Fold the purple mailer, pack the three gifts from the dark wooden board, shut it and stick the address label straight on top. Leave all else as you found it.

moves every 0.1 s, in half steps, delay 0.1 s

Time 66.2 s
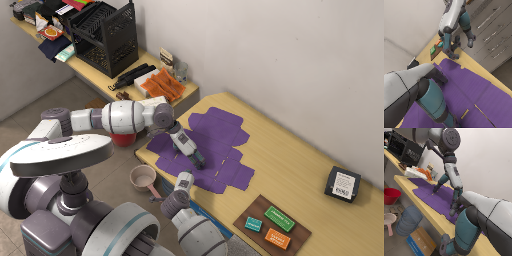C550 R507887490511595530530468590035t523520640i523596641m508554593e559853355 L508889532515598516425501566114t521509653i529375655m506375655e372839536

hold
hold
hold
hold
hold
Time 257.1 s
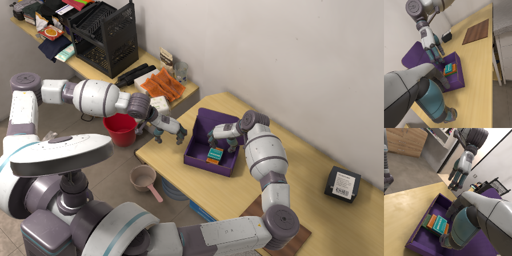C550 R548863528504599511407500537050t521523653i530593654m506593655e580807406 L488864536500599511400500499060t522483653i530402654m506402654e350802546

R598500455494514502500i500501500m500501500e514492455 L579518482504520500500
R594494461490520506500t500498501i500502501m500501501e510490465 L571522487502516502500
R583492472486526511500e505488482 L560532491502508502500
R567492483485528513500t500499500 L540548498500496504500
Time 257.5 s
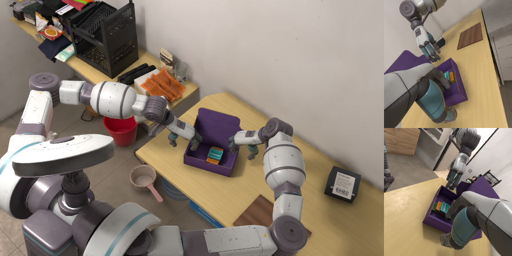C550 R569862519502600507412499547049t521524653i530593654m506593654e583805396 L505868533501599512401499512060t522483653i530402654m506402654e367805549

R552492492483528515500 L520562501498484506500
R540494498483528515500 L510570506496480508500
R532492504483528515500 L508564506498482506500
R528492509483528515500 L504546504500488504500e514518495
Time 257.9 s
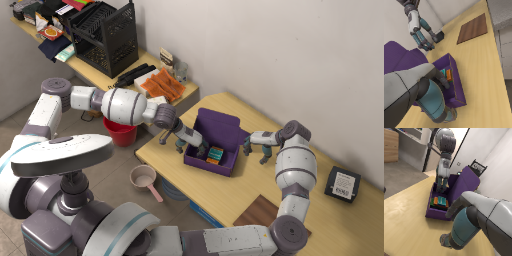C550 R580860516491599495424496565050t521523653i530593655m506593655e583804397 L510880533495599511400494505060t522483653i530402654m506402654e376811548

R524494509483528517500 L500530500
R523494511485530517500 L500520500
R521494513487530517500 L500520498
R519496517489530517500 L498522498
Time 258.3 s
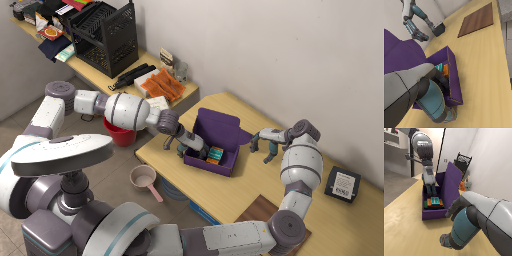C550 R585859518477596487440497580050t521523653i530593655m506593655e582803401 L511887534493599510400493499060t522483653i530402654m506402654e378814547

R519498521489530519500e497498516 L498528500
R515500527491530518500 L496528500i501498501
R514498535493532518500 Li501497501
R512498539495532518500 Li502496502
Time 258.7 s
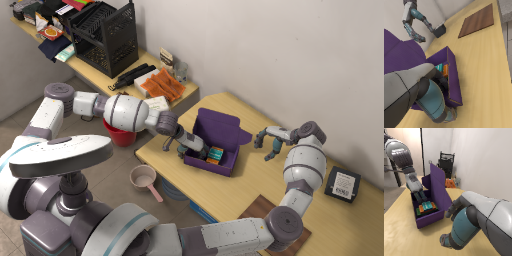C550 R588857521461591486459497591050t521523653i530593655m506593655e581803405 L511888533496599510400496499059t522483653i529405653m506402654e377815547

R510498542499532518500 Li502495502
R508498544499532516500
R506498546499532516500 Li502494502
R504496546499532518500
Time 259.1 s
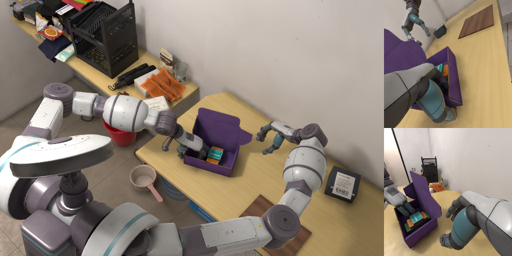C550 R589857530447584494481496598050t521523653i530593655m506593655e579806408 L511888534497599510400497499059t522483653i529405654m506402654e376816547

R506498546501534518500e500506496 Li502493501
R506498546501534518500 Li503493501
R506498544499534516500 Li503492501
R504500544499532518500
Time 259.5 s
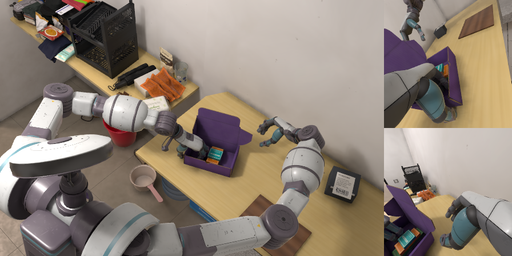C550 R589856540436576507506496600050t521523653i530593655m506593655e578808408 L511888534497599510400497499059t522483653i529404654m506402654e376816547

R504500542499532516500 Li502491501
R504502536501526514500 Li502491501
R503500526500520510500
R503500516 Li502491501
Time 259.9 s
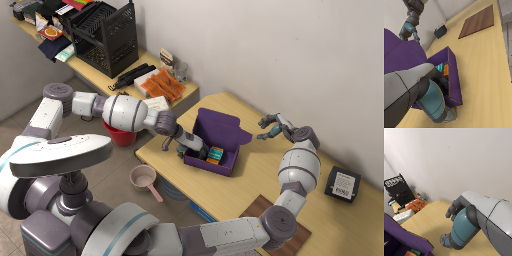C550 R589855548430569520527499596050t521523653i530593655m506593655e578810408 L511887534497599510400497499059t522483653i530404655m506402654e376816547

Li502490501
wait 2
Li502489501
hold
R506504504
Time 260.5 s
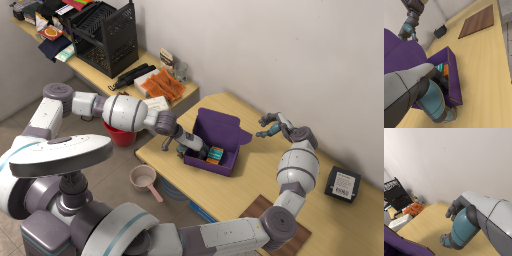C550 R589855550430567524532500595050t521523653i530593655m506593655e578811408 L511887534497599510400497499060t522483653i530403655m506402654e376816547

R508506506
Li503488501
hold
hold
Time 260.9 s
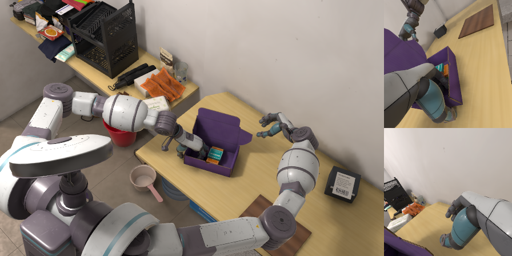C550 R589856551430567524532500595050t521523653i530593655m506593655e578811409 L511887534497599510400497499060t522483653i530403655m506402654e376816547

R472510503
R448520500 L500528498i502488500
R453520482e512502459 Li502487500
R478510465e516494449
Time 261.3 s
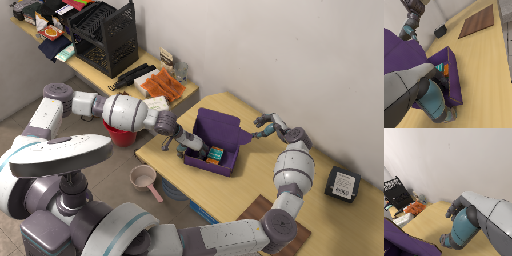C550 R582858550430567523531500595050t521523653i530593655m506593655e578812406 L511888534497599510400497499060t522483653i530403654m506402654e376816547

R490502456
R488506457500500502500
R482506461
R478506467 Li501487501
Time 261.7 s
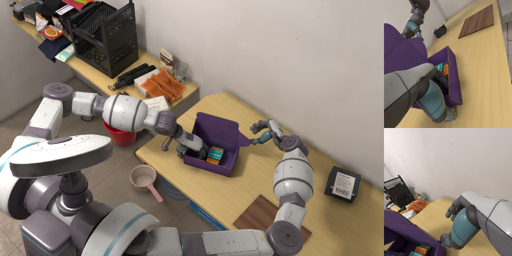C550 R579858541430567524532499595048t521525653i530593655m506593655e581811395 L511888534496599510400496499060t522483653i530403654m506402654e376816547

R473504475
R475502483t501496501 Li501486502
R484502493t502495501
hold
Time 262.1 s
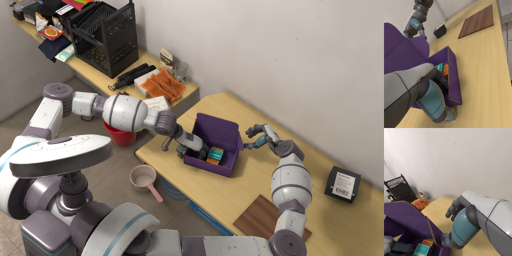C550 R573858536430567524532499595047t520525653i530593655m506593655e582811388 L511887534496599510400496499060t522483653i530403654m506402654e376816547

Rt503495501
Rt502495500
Rt502495500 L500528500500500508500
Li502485500
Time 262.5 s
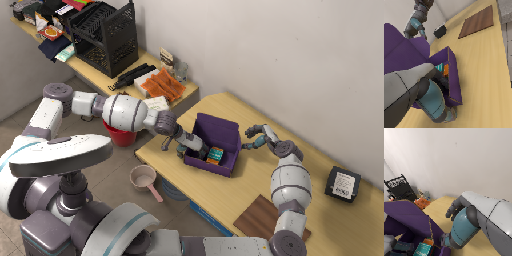C550 R573858536430567524532500595050t521523653i530593655m506593655e582811387 L511887534497599510400497499060t522483653i530403655m506402654e376816547

Rt501499500i500498500m500498500
R488502503500502500500t500504500i500494500m500494500
R472500503t500505500e506486492 Li502485500
R462502504498502500500i500494500m500494500
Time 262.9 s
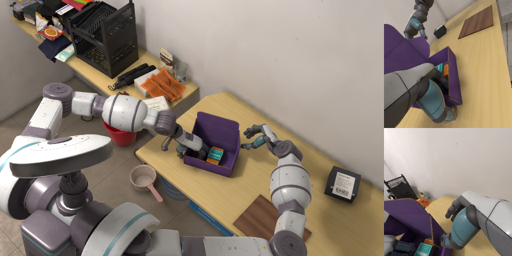C550 R571858536430567524532500595045t521524653i530590655m506589655e583811387 L511887534497599510400497499060t522483653i530403655m506402654e376816547

R460502508t500504500i500494499m500494499
R461504512t501503501i500494500m500494500 Li502485500
R465504518t501503500i500494500m500494500
R473504521t501504500m500495500 L502528500i502485500
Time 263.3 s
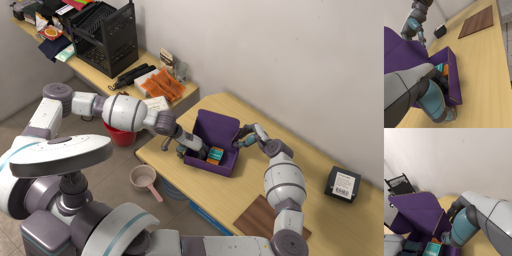C550 R562858537430567524533500594033t520529653i530582655m506582655e583808386 L511887534497599510400497499060t522483653i530402655m506402654e376816547

R481504523500498502500t501505500i500494500m500500499
R485504521t501500500i500494500
R487504517i500494500m500502500
R491504512t502509498i500495498m500496499
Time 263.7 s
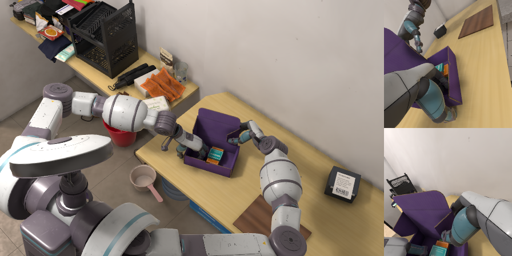C550 R557858541429567523532500595027t520532653i530577655m506581654e583809390 L511888534497599510400497499060t522483653i530402654m506402654e376816547

R493504512t503522495i500490496m500492498
R496506510t504529492i500487494m501490497
R498504508t502516496i500491497m500495499 Li502484500
R500504506t500501500i500495499
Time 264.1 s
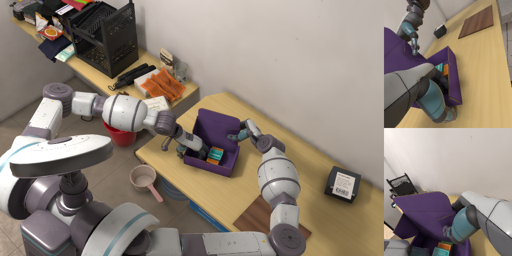C550 R555858542429567524532500595005t522547650i530571653m506573652e582809392 L511888534497599510400497499060t522483653i530402654m506402654e376816547

Rt500503499i500493498m500499500
R500504506t500506498i500491497m500498500
Rt501510497i500491497m500497500
Rt501513496i499489496m500497499
Rt502516494i499488495m500496498
Rt502517494i499487495
Rt503519493i500484494m501494498
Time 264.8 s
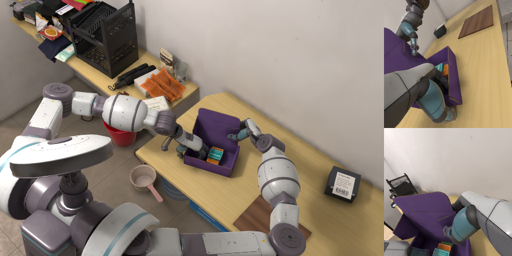C550 R555857543429567524532500595004t521546651i529569653m506571652e582809392 L511888534497599510400497499060t522483653i530402654m506402654e376816547

hold
Rm501493498 Li502484501
Rt502520493i500484494
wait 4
Rt503525490i499481492m500492496
Rt503526490m500491496 Li502483500
Rt503527489i498480491m500490495
Ri498480491m500490496
hold
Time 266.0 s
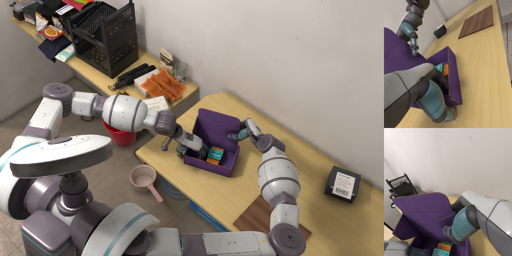C550 R555857543429567524532500595003t521546651i530568654m506569653e582809392 L511887534497599510400497499060t522483653i530402655m506402654e376816547

Rt503521493i502484494m500493497 Li501483500
R502506502t501507498i499494498m500498499
R502506502t499500500i496501500m500501500
R504508500e502494498
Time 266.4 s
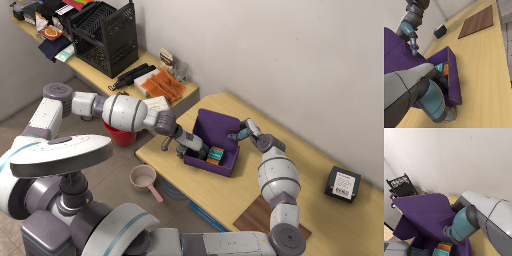C550 R555857543429567524532500595004t520544652i530568654m506569653e582809392 L511887534497599510400497499060t522483653i530402655m506402654e376816547

R508508498t500500499i498501499m500501499 Li502483500
R516508493t500500499i499501499m500501499
R525506489500500500500t500497499i500503499m500503499
R539504484t500492500i500509500m500508500
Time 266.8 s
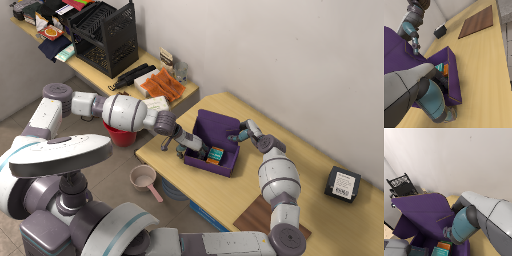C550 R557858542429567524532500595009t520543651i527571654m506572653e583808391 L511888534497599510400497500061t522483653i530401655m506402654e376816547

R551504478t501487501i501515500m500513501
R565504471t502483501i502519500m501518501
R575504468t501486502i502515501m500514502e501502478 Li502484500
R585506468t501490501i502510501m500510501e501500482
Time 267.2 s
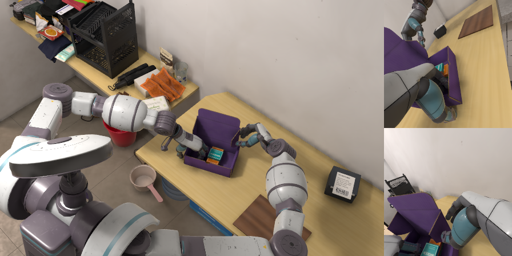C550 R567857536430567524532500595040t521528652i528588653m506588654e583810387 L511887534497599510400497500061t522483653i530401654m506402654e376816547

R583498472500500498500t500496501i501504501e503494488 L502524500
R555460487495500488500m500502500 L498500498502506506500
R520412505491500478500 L494474496502512504500i502485501
R499382514489500473500 L492448496504516500500
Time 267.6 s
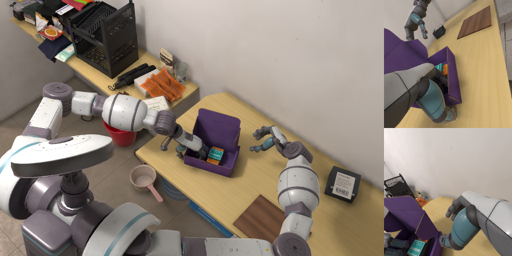C550 R581852531433571523532500595053t521521653i530595655m506595655e584807384 L510887533496599511400496502067t522483653i531389655m506402654e375815547

R491384512488500469500e512408509 L488432497504516498500i499511500e486456509
R479394513490502466500e509412514 L486438495502516496500i498515500e482460509
R467404518492502466500e505418518 L486440497500514496500i498513499
R441432525492502464500 L474456503500510498500i499506499
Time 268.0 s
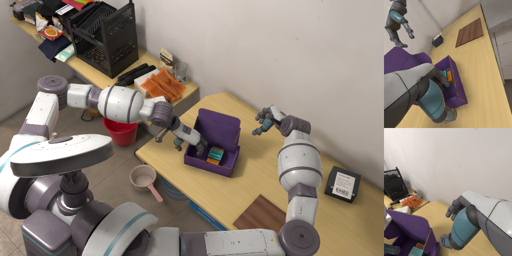C550 R579828534451585519533499594053t521521653i530595655m506595655e587789385 L508873533501599514401499514062t521483653i530398655m506402654e372808549

R418458534496502462500 L457472514500508498500
R398482537498502464500 L443490521i500501500
R388490537500502464500 L441500523496502494500
R386494536502504464500e489468561 L459510516491504484500
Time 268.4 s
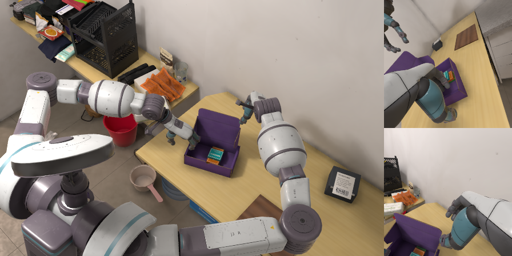C550 R562820540475595517534492594053t521521653i530595655m506595655e586777391 L499867535503599514402501519060t521483653i530402654m506402654e362803549

R386498536502504464500e483470573 L481516513487508475500
R388500535502502466500e478476585 L494520510484508469500
R398498535500502468500e472478589 L501518512484508467500
R435502523501502480500 L500522510484508469500
